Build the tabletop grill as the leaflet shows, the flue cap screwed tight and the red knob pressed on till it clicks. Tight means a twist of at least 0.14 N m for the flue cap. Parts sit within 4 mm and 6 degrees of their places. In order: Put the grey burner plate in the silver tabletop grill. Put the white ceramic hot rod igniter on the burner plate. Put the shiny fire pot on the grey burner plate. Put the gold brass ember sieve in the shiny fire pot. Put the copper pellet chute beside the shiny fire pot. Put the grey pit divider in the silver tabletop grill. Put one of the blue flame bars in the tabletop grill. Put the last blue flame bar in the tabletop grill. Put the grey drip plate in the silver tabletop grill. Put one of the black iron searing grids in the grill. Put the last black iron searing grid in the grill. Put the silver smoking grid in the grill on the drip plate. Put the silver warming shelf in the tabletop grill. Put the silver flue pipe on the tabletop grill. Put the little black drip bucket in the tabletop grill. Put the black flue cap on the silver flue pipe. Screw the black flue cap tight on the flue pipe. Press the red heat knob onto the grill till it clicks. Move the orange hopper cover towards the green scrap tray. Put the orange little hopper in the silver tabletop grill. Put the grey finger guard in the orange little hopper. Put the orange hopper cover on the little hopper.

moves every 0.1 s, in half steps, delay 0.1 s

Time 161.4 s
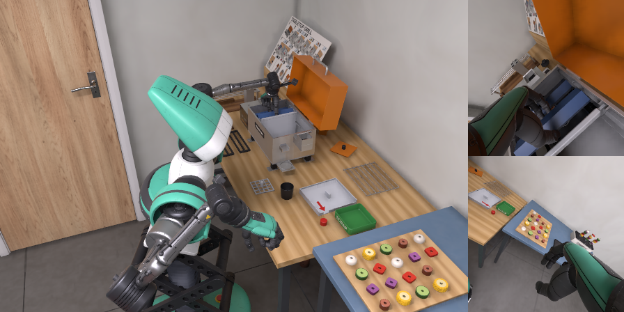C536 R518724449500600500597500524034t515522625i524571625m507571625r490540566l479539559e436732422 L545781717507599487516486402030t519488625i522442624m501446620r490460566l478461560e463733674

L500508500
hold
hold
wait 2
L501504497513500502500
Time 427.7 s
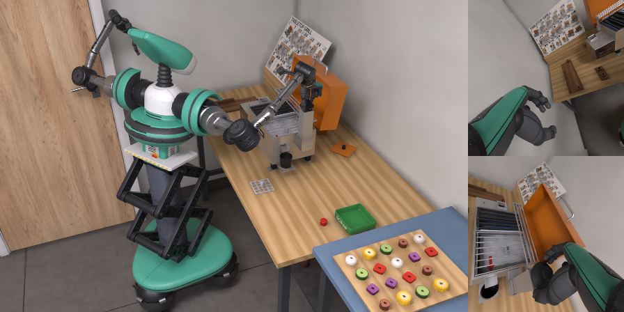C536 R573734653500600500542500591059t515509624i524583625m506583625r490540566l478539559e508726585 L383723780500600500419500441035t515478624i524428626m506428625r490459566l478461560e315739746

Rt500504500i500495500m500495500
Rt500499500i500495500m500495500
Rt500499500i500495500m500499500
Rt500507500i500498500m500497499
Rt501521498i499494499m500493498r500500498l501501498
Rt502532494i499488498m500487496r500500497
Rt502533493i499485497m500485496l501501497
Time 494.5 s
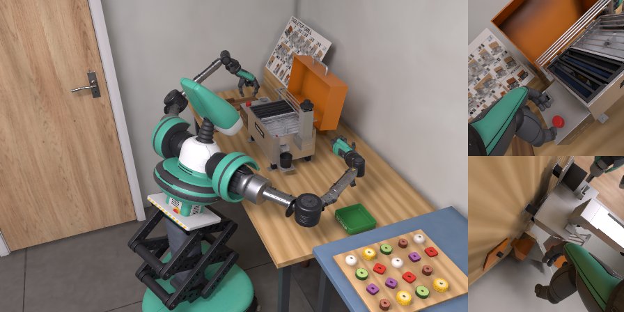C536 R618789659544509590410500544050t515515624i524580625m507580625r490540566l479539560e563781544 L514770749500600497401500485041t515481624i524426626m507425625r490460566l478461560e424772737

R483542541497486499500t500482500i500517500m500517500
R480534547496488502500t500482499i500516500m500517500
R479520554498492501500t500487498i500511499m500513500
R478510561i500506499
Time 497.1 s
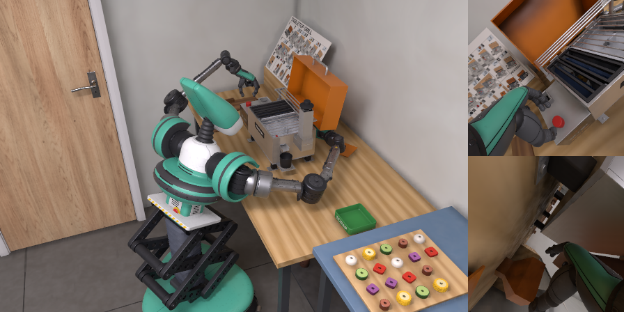C536 R600800714527510596404500527096t515488623i524606624m506606625r490540566l479539560e574793587 L515770749500600497401500485041t515481624i524426626m507425625r490460566l478461560e424772737

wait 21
R503500505
R505500513
R507498521
R509498525500502500500
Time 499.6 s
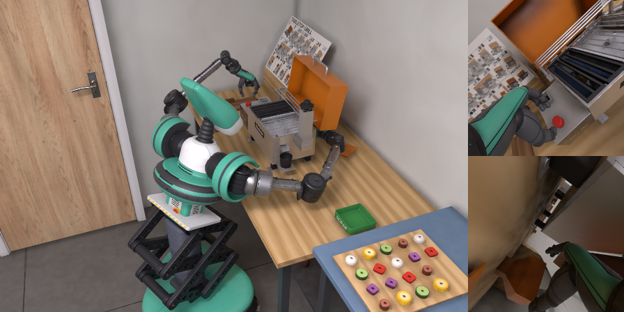C536 R601800716527510596404500527096t515488623i524606624m506606625r490540566l479539560e574793589 L515770749500600497401500485041t515481624i524426626m507425625r490460566l478461560e424772737

R509500525
R508500523
R507500521
R506500520
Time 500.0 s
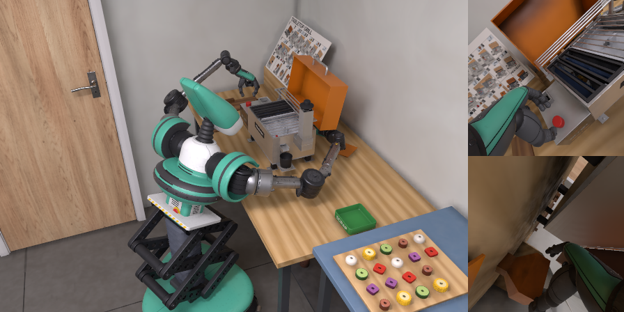C536 R603800721528510595404500528096t515488623i524606624m506606625r490540566l479539560e573793595 L515770749500600497401500485041t515481624i524426626m507425625r490460566l478461560e424772737

R505502518
R505500518
R506500515
R504498512
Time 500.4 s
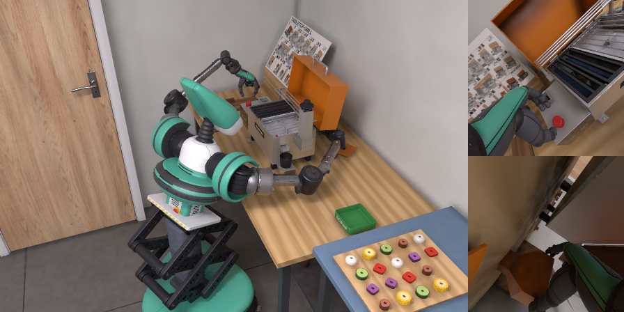C536 R604801725528510595404500528096t515488623i524606624m506606625r490540566l479539560e572792600 L515770749500600497401500485041t515481624i524426626m507425625r490460566l478461560e424772737

hold
hold
hold
hold
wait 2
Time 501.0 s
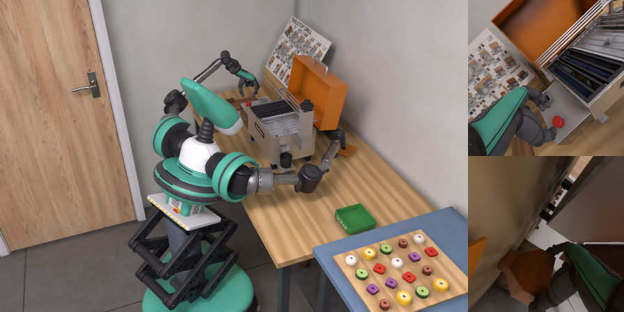C536 R604801726528510595404500528096t515488623i524606624m506606625r490540566l479539560e572792603 L515770749500600497401500485041t515481624i524426626m507425625r490460566l478461560e424772737

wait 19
Rt500502501i500498501m500499500
Rt500511502i500492501m500495500
Ri500493501
R500500500t500504501i500501499m500495500
Rm500495500
Rm500495500
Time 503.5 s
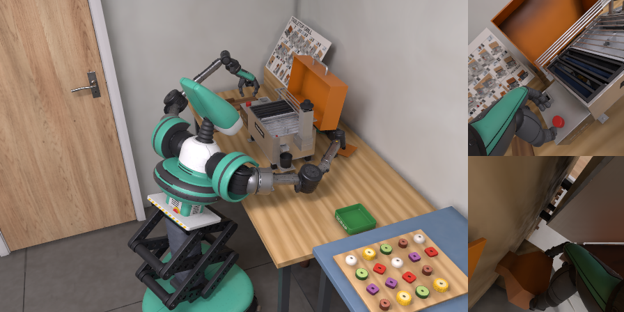C536 R604801726528510595404500528094t515493624i524601626m506602625r490540566l479539560e572792602 L514770749500600497401500485041t515481624i524426626m507425625r490460566l478461560e424772737

Rt501512502i500498500r500500499
Rt501529502i500490502m500489500r500500497l500500498
Rt502544499i499483503m500481500
Rt502546498i499481503m500479499r500500497l501500497
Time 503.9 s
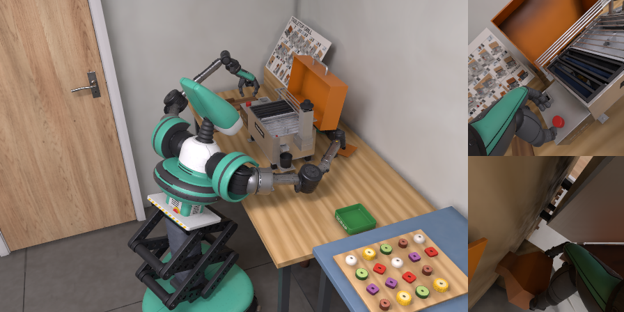C536 R604801726528510595404500528091t515494624i524600626m506600625r490540565l479539558e572792602 L515770749500600497401500485041t515481624i524426626m507425625r490460566l478461560e424772737

Rt503538495i499485501m500482499r500500497
Rt503527488i500479493m499477495r500500497l501501497
Rt502520489i500482492m499479495r500500497
Rt501509494i500490494m500487496l500500498
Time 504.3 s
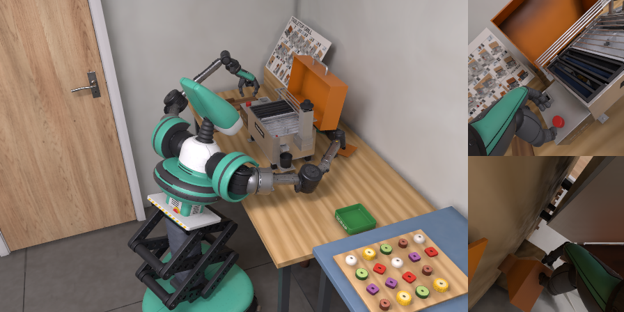C536 R604801726528510595404500528017t517543620i522574629m506575624r490540562l479539556e572792603 L514770749500600497401500485041t515481624i524426626m507425625r490460566l478461560e424772737

Rt499495503i500503499m500501501
Rt497471512i501521505m501521506r500500502l500499502
Rt497448511i501535503m500530506r500500504l500500503
Rt498445505i501535500m500536503l500500503
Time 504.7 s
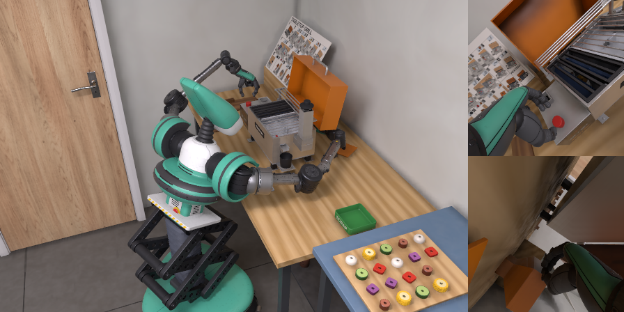C536 R604801726528510595404500528022t516537622i523576627m506574625r491540561l479539555e572792603 L515770749500600497401500485041t515481624i524426626m507425625r490460566l478461560e424772737

Rt500460498m500527500l500500502
Rt500480496i500510497r500500502l500500502
Rt500493498
Rr500500502l500500502
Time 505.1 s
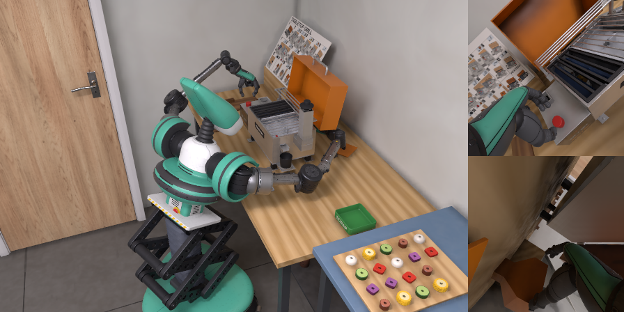C536 R604801726528510595404500528096t515489623i523605624m506606626r491540564l479539558e572792603 L515770749500600497401500485041t515481624i524426626m507425625r490460566l478461560e424772737

hold
hold
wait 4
R497498495
R496498488
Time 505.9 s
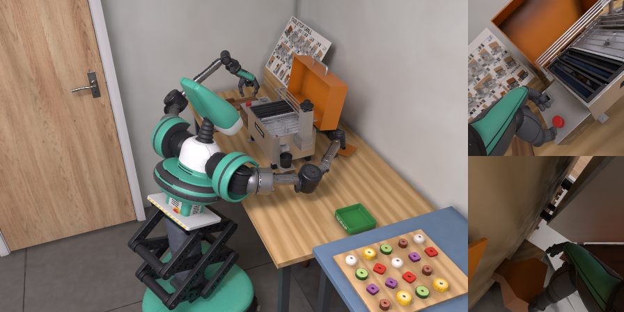C536 R604801726528510595404500528096t515488623i523606624m506606626r491540566l479539560e572792603 L515770749500600497401500485041t515481624i524426626m507425625r490460566l478461560e424772737

R494498480
R491496473
R489494470
R489496470
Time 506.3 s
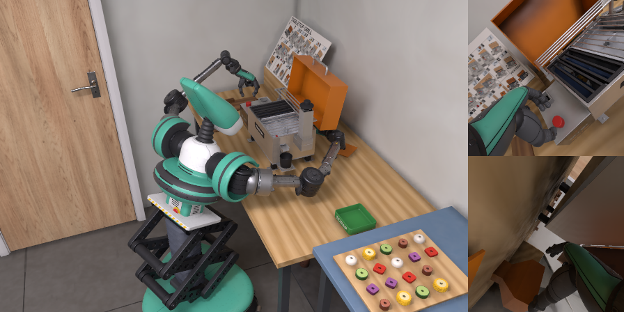C536 R602801722528510595404500529096t515488623i523606624m506606626r491540566l479539560e573793598 L515770749500600497401500485041t515481624i524426626m507425625r490460566l478461560e424772737

R490496469
R489496467
R494496463
R500496457
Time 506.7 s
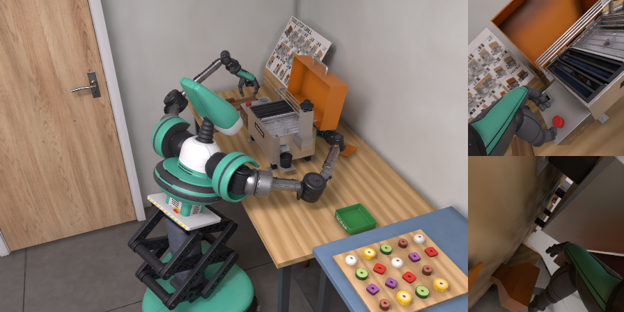C536 R600800714528510595404500529096t515488623i523606624m506606626r491540566l479539560e574793587 L515770749500600497401500485041t515481624i524426626m507425625r490460566l478461560e424772737

R506496452
R511494447
R511496444
R510496443
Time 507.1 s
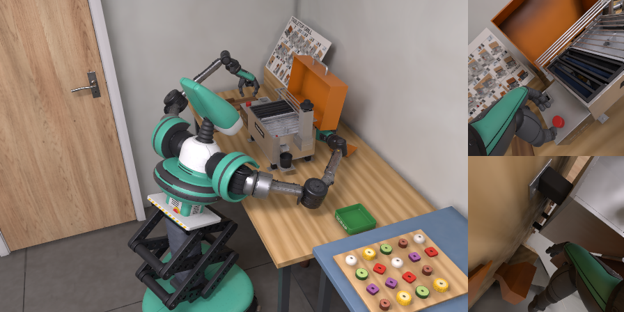C536 R602799705529510595404500529096t515488623i523606624m506606626r491540566l479539560e574793580 L515770749500600497401500485041t515481624i524426626m507425625r490460566l478461560e424772737

R514494441499500498500
R517494437499502498500
R517496434500504500500
R520496431500506500500
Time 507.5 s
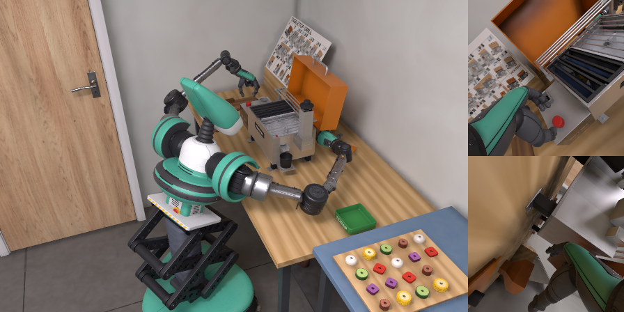C536 R606798690530511595405501530096t515488623i523606624m506606626r491540566l479539560e572791567 L515770749500600497401500485041t515481624i524426626m507425625r490460566l478461560e424772737

R521496428500506500500
R521496428499504498500
R521496428499504498500
R522496430500506500500
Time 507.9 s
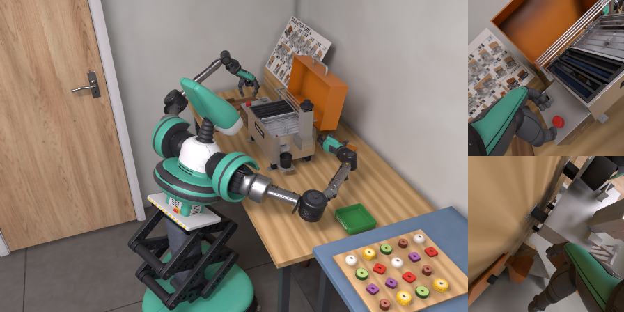C536 R611798675534511593406501534096t515488623i523606624m506606626r491540566l479539560e569788555 L515770749500600497401500485041t515481624i524426626m507425625r490460566l478461560e424772737

R518496439
R513498452500504500500
R509498470
hold
